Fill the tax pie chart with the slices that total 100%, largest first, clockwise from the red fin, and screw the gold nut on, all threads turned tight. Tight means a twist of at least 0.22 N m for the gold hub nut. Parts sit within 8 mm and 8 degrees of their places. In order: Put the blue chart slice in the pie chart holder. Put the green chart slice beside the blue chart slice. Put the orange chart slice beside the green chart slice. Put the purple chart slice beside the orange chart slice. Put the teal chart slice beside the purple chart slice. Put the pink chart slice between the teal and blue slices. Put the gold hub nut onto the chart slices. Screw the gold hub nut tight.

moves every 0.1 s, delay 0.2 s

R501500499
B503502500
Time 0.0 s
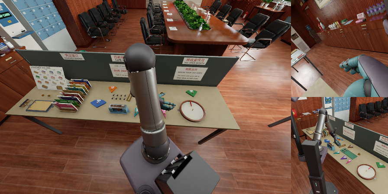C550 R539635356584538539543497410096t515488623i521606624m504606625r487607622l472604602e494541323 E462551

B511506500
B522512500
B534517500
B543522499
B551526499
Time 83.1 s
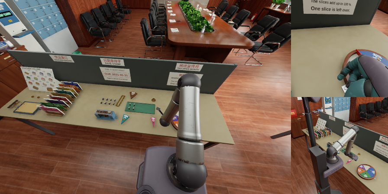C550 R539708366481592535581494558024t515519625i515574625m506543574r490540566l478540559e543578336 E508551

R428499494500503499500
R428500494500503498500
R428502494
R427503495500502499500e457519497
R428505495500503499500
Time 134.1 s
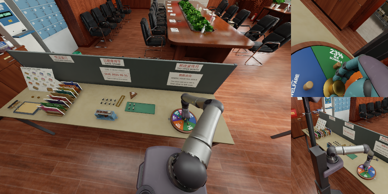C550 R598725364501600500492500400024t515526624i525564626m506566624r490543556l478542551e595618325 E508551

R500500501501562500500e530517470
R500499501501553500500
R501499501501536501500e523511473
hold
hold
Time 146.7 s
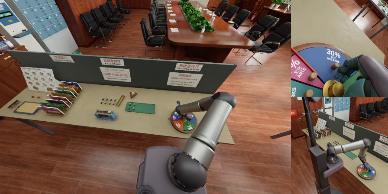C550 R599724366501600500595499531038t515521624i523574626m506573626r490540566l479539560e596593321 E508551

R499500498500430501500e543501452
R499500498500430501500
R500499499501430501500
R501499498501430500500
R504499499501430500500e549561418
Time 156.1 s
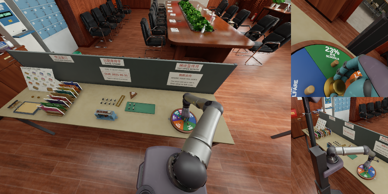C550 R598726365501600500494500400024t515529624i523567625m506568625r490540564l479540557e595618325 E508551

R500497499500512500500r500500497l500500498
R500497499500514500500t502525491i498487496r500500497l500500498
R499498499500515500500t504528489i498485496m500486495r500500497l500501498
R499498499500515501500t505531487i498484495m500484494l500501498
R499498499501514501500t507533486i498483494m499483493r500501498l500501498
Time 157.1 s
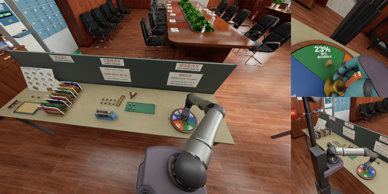C550 R598725365500600500461500408022t512530624i525566625m505567625r490541556l478541551e598622322 E508551

R498498499500510500500
R498498499500509500500
R498498499501507500500t510532486i496484494
hold
hold
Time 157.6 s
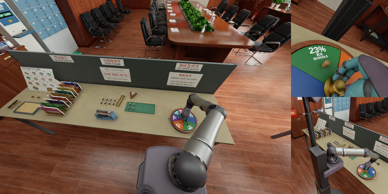C550 R598726365500600500450500414022t511530624i526565625m505568625r490543556l478542551e599622321 E508551

R498498499500501500500
hold
hold
R499498499500506500500
R499498499500512500500
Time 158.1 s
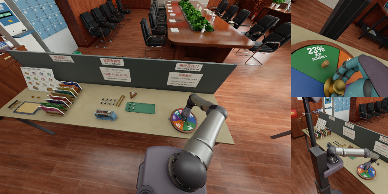C550 R598725365500600500448500414022t514529624i525566625m505567625r490543556l478542551e600622320 E508551

R499498499500517500500t508533486i496482494m500485494
R499498499500518500500
R499498499500518500500e511505487
R499498499500517500500
R499498499501515500500
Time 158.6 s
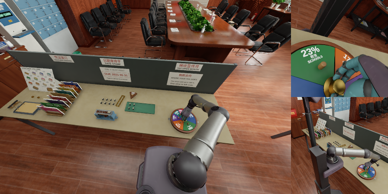C550 R598726365500600500433500426022t514529624i525566625m505567625r490543556l478542551e603623317 E508551

R498498499501514500500
R498498500500512500500t511533485
R498498500500511500500e507504491
hold
hold
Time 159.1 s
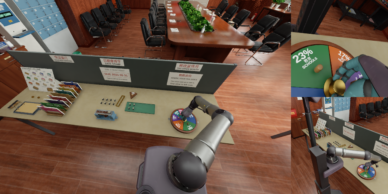C550 R598726365500600500420500440022t513529624i525566625m506567625r490543556l478542551e606624314 E508551

hold
hold
R498499500500495500500t509526490i497486495m500488495
R498500500500490500500t503509498i498495499m500496499
R498500500500485500500t500499500i500501500m500501500
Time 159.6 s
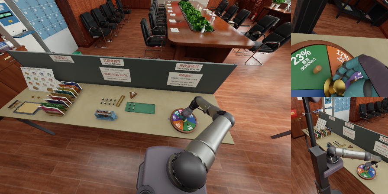C550 R598726365500600500419500441022t514529624i525566625m506567625r490543556l478542551e607625313 E508551

R499500500500483500500t499497500i500503500m500503500
R499500499500482500500t499496500i500505500m500505500
R500500499500481499500t500492500i499507500m500507500r500498504l500499504
R500501499500481499500t501494500m500503500r500499504l500499503
R500502499500482500500t501497500i499501500r500498507l501498506
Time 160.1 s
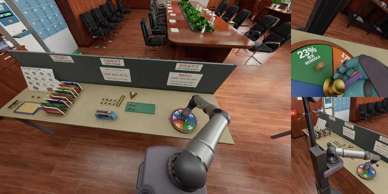C550 R598726365500600500435500424034t514523624i525572625m506573625r490542557l478541552e603625317 E508551

R499503499500487500500m501499500l500500503
Rr500500503l500500503
Rr500500502l500500502
Rr500500502
hold
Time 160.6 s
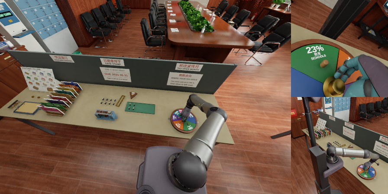C550 R598726365500600500448500414037t514520624i524573625m506572624r490541564l478540558e601625319 E508551

Ri499500500r500500501l501500501
Rt501505500i500495500m500497501r500500501l501499501
Ri500495500
Rt500505500i500498500m500497501
Rt500504500i500501500m500496501
R501504500t500499500
Rm500496501
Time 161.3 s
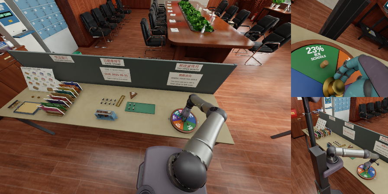C550 R598726365500600500448499414031t515524624i524571626m506570625r490540566l479539560e601626319 E508551

R501505499m500496501
hold
Rm500496501
Rt501507499i499496499m500498500
Rt502521494i499489497m500492497r500500497l500501498
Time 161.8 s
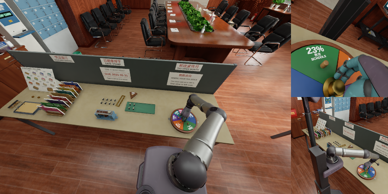C550 R598726365499600499448499414030t515524624i524571625m506567625r490540566l479539560e601626320 E508551

R501505500t503532489i498484496m499486495l501500497
R501505500501502499500t504535487i498482495m499485494r500500497l501500497
R501505499501505499500r500500497l501501497
R501505499501508499500r500500497l501500497
R501504499501511499500r500500497l500500498
R500505499501513500500r500501497l500500498
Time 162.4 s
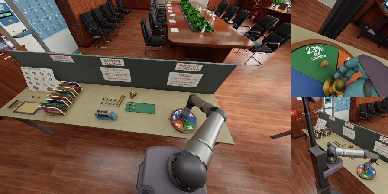C550 R598726366500600500445500417027t514526624i524571625m505566624r490540561l479540555e601626319 E508551

R500505499501514500500
R500504500501513500500r500501497l500501498
R500504500501512500500
R499505500501512499500
R499505500501512499500t509533487r500501499l500501499
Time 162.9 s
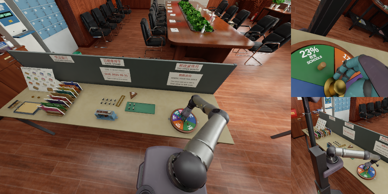C550 R598726365500600499432499427026t509527624i525570625m505566624r490541557l479540552e604627317 E508551

R499505500501512499500
R500505501501511500500
R500505501501510500500r499501499
R499505500501510499500
R499505500501509499500
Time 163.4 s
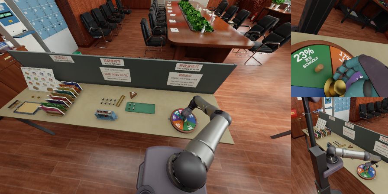C550 R598726365500600499422499437026t507527624i526570625m505566624r490542556l478541551e605627315 E508551

hold
hold
hold
R500500500500500500500
hold
hold
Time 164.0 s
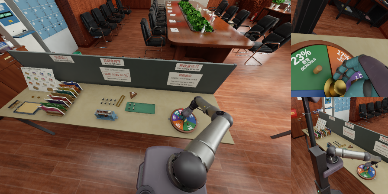C550 R598726365500600499419499442025t506527623i526569625m505566624r490543556l478541551e606627313 E508551

R499500499
R499499499500500500500
hold
hold
hold
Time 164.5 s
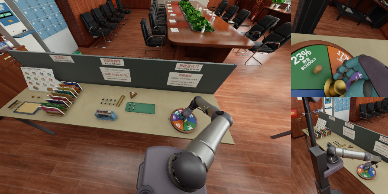C550 R598726365500600498420498440025t506527623i526570625m505565624r490543556l478541551e606627313 E508551

Rt511532488
R500499499t511527491i497486496m500489496r500500501l500500501
Rt509511497i498495498m501499499r501498503l501499504
Rt508494500i499505500m501509501r500498506l501498507
Rt508489501i499508500m501512501r500499508
Rt507488501i499508501m500512502r500499506l500499504
Rt502492500i499504500m500509501r500500504
Rt500498500m500503500l500500501
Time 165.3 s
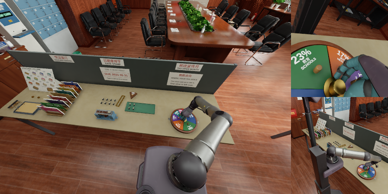C550 R598726365500600498420498441040t514520624i524576625m506575625r490540563l479539558e606627313 E508551

Rm500499500
R499499499501501500500
R499497500502502499500m500498500
R499489500502503499500
R499478500
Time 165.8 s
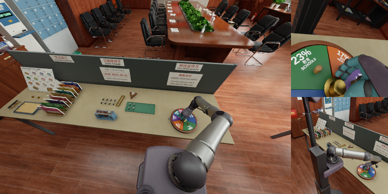C550 R598726365500600499419499442047t515516624i524578625m506578625r490540566l478539559e607626313 E508551

R499468498501500499500
R497462495501497498500
R495460490503493497500
R492461485504489495500
R490462480506484493500
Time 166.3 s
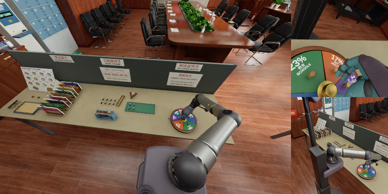C550 R598714364502600501420502440047t515516624i524578625m506578625r490540566l478539559e610615309 E508551

R488464476508481492500
R487465474509479491500
R486465472510479492500
R487466473510479492500
R488469475509480493500
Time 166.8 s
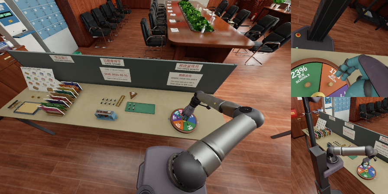C550 R594700356511598514439518423047t515516624i524578625m506578625r490540566l478539559e613595300 E508551

R490474479508483495500
R492481484506488497500
R495488490504493498500
R498494494
hold
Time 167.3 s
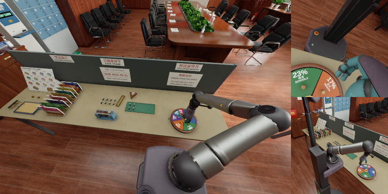C550 R590690349514595528458531415047t515516624i524578625m506578625r490540566l478539559e613580292 E508551

R499499499500499500500
hold
hold
hold
hold
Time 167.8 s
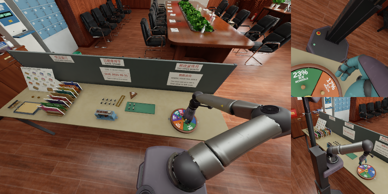C550 R590689348514595528460532414047t515516624i524578625m506578625r490540566l478539559e612580292 E508551

hold
hold
hold
hold
hold
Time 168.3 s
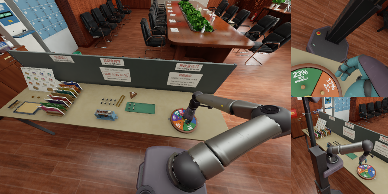C550 R590689348514595528460531414047t515516624i524578625m506578625r490540566l478539559e612580292 E508551

done
